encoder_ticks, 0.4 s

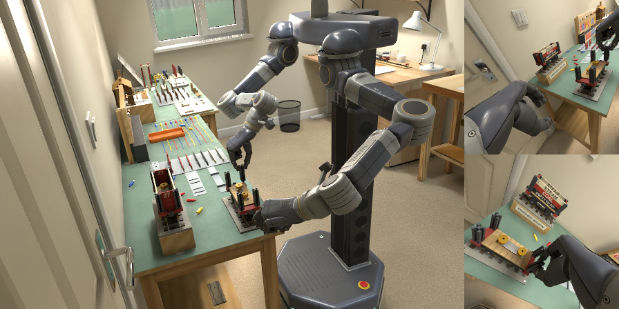R joints -8 56 -78 95 18 -104 87, 400 106 137, 0 0 -100, 100 -2 0, 3, tips 15 33 124, 16 58 126, 6 45 63, -10 42 56, -22 42 51. L joints 90 75 -96 61 137 -71 -70, 431 469 142, 5 -40 -92, -83 49 -25, 29, tips 16 -24 124, 23 -69 125, 6 -69 125, -10 -40 66, -22 -39 59. Torso joints 616. Base. Camera 692 1175 719, -22 -87 -43, -95 29 -11
1959,2685,1165,3133,2251,861,3036,3,15,33,124,16,58,126,6,45,63,-10,42,56,-22,42,51,3068,2904,952,2740,3602,1240,1252,29,16,-24,124,23,-69,125,6,-69,125,-10,-40,66,-22,-39,59,616,0,0,2048

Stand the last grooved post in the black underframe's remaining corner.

1963,2668,1150,3127,2227,873,3051,0,16,47,120,18,45,121,6,45,63,-10,42,56,-21,41,51,3068,2903,952,2740,3602,1240,1252,29,16,-24,124,23,-68,125,6,-69,125,-10,-40,66,-21,-39,59,616,0,0,2048
